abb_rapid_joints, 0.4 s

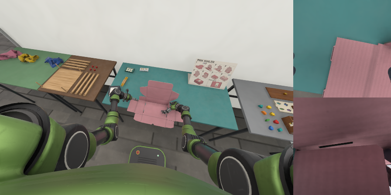R joints 8 13 51 74 -39 150, 582 -109 822, 9 79 -61, -99 14 4, 100, tips 0 -58 146, 12 63 146, -12 56 148. L joints 14 13 70 48 -81 66, 594 250 857, 30 -6 -95, 5 -100 8, 126, tips 0 75 145, 12 -74 147, -12 -74 147. Torso joints 757. Base. Camera 100 10 1748, 53 7 -85, 14 -99 0
T_ROB_R: MoveAbsJ [7.5,13.3,51.2,74.2,-38.8,150.1], vmax, fine, tool0;
T_ROB_R: g_MoveTo 100.5;
T_ROB_R: Set_thumb [0.0,-57.7,146.4];
T_ROB_R: Set_index [11.5,63.5,145.8];
T_ROB_R: Set_middle [-11.5,56.3,147.6];
T_ROB_L: MoveAbsJ [14.3,13.1,70.2,47.7,-80.6,65.8], vmax, fine, tool0;
T_ROB_L: g_MoveTo 126.1;
T_ROB_L: Set_thumb [0.0,75.3,145.5];
T_ROB_L: Set_index [11.5,-74.1,146.5];
T_ROB_L: Set_middle [-11.5,-74.1,146.6];
Set_torso [756.6];
Set_base [0.0,0.0,0.0];

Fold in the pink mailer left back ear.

T_ROB_R: MoveAbsJ [7.1,12.3,50.7,78.8,-37.5,143.7], vmax, fine, tool0;
T_ROB_R: g_MoveTo 100.8;
T_ROB_R: Set_thumb [0.0,-59.3,146.3];
T_ROB_R: Set_index [11.5,59.9,146.8];
T_ROB_R: Set_middle [-11.5,57.2,147.0];
T_ROB_L: MoveAbsJ [9.3,24.2,56.8,40.2,-73.6,83.2], vmax, fine, tool0;
T_ROB_L: Set_thumb [0.0,75.2,145.5];
T_ROB_L: Set_middle [-11.5,-74.0,146.7];
Set_torso [755.8];
Set_base [0.1,0.1,0.0];
